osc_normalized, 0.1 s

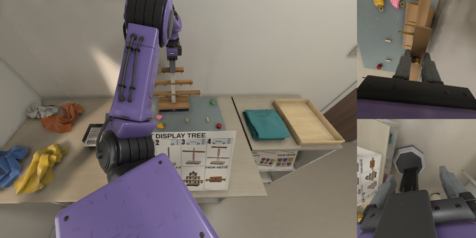R 385 -177 391, 0 0 -100, 0 -100 0, 94. L 429 651 290, 0 0 -100, 50 87 0, 25. Base. Head 57 52. Camera 91 64 710, 34 52 -78, 84 -54 0

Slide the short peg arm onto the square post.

[0.000, 0.000, 0.000, 0.000, 0.000, 0.000, -1.00, 0.000, 0.000, 0.000, 0.000, 0.000, 0.000, 0.21, 0.000, 0.000, 0.000, 0.000, 0.000]
